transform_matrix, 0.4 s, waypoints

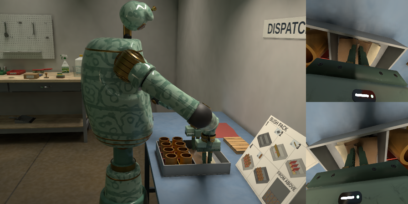R 398 -105 33, 1 0 -100, -100 -1 -1, 13. L 392 92 32, 0 0 -100, 100 1 0, 9. Base. Camera 16 -1267 634, 10 96 -24, 99 -10 1
right matrix: 0.009 -1.000 0.007 0.398 -1.000 -0.009 0.001 -0.105 -0.001 -0.007 -1.000 0.033; gripper: 0.013
left matrix: -0.006 1.000 0.002 0.392 1.000 0.006 -0.005 0.092 -0.005 0.002 -1.000 0.032; gripper: 0.009
base: 0.000 0.000 0.000

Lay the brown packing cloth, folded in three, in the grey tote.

right matrix: 0.009 -1.000 0.007 0.393 -1.000 -0.009 0.001 -0.105 0.000 -0.007 -1.000 0.031; gripper: 0.021
left matrix: -0.006 1.000 0.001 0.387 1.000 0.006 -0.005 0.092 -0.005 0.001 -1.000 0.031; gripper: 0.021
